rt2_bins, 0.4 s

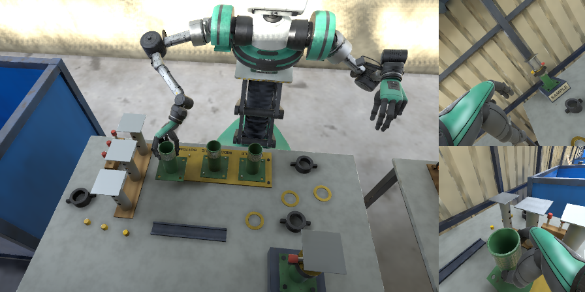R 567 -355 173, 60 24 -76, 38 -93 0, 53, tips 12 13 124, 23 81 125, 5 81 125, -10 43 56, -22 41 51. L 484 368 394, 48 -4 -88, -87 9 -48, 78, tips 15 0 125, 23 -94 126, 6 -94 126, -10 -40 66, -22 -39 60. Base. Camera 1138 -53 1074, -58 -9 -81, -14 99 -1

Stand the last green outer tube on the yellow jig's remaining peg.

0 88 129 109 127 130 125 155 129 128 128 128 128 128 128 128 128 128 128 128 128 128 128 128 128 128 128 128 128 47 128 128 128 128 128 128 128 128 128 128 128 128 128 128 128 128 128 128
